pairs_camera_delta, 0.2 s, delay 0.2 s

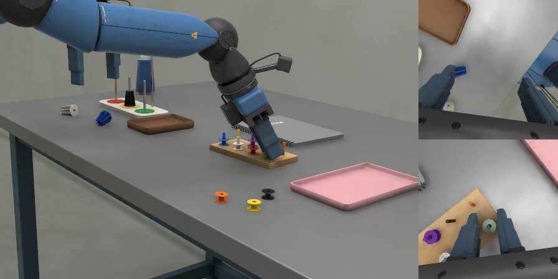R 113 16 1082, 45 82 34, 23 26 -94, 27. L -238 -134 1249, -2 97 26, -56 21 -80, 94. Camera 323, 2 -97 -26

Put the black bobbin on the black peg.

R: position x=-2 y=-24 z=-32 rotation rx=+0.0 ry=+1.0 rz=+0.3 grip=+10
